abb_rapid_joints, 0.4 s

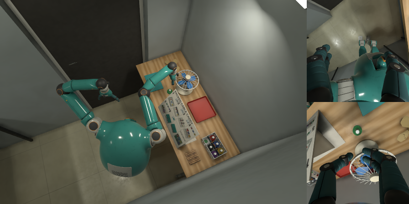R joints 130 -5 106 74 76 93 134, 590 -291 225, 4 -15 -99, 100 7 3, 21, tips 0 -20 146, 12 18 146, -12 19 147. L joints 135 81 -63 127 -42 104 -5, 277 180 348, -1 0 -100, 0 -100 0, 126, tips 0 75 145, 12 -74 147, -12 -74 147. Torso joints 434. Base. Camera -266 -241 1681, 40 6 -92, 17 -99 1
T_ROB_R: MoveAbsJ [130.4,-5.3,105.9,74.1,75.9,92.6,133.7], vmax, fine, tool0;
T_ROB_R: g_MoveTo 21.5;
T_ROB_R: Set_thumb [0.0,-20.1,145.7];
T_ROB_R: Set_index [11.5,18.4,146.4];
T_ROB_R: Set_middle [-11.5,18.6,146.9];
T_ROB_L: MoveAbsJ [135.5,81.3,-62.8,126.6,-42.4,103.6,-5.3], vmax, fine, tool0;
T_ROB_L: g_MoveTo 126.1;
T_ROB_L: Set_thumb [0.0,75.1,145.4];
T_ROB_L: Set_index [11.5,-74.1,146.5];
T_ROB_L: Set_middle [-11.5,-74.1,146.5];
Set_torso [434.2];
Set_base [0.0,0.0,0.0];

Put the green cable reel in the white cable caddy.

T_ROB_R: MoveAbsJ [123.4,-13.1,108.2,78.2,81.5,85.0,137.5], vmax, fine, tool0;
T_ROB_R: Set_thumb [0.0,-20.0,145.7];
T_ROB_R: Set_index [11.5,18.0,146.3];
T_ROB_R: Set_middle [-11.5,18.5,146.9];
T_ROB_L: MoveAbsJ [135.5,81.2,-62.8,126.5,-42.4,103.7,-5.2], vmax, fine, tool0;
Set_base [0.1,0.1,0.0];
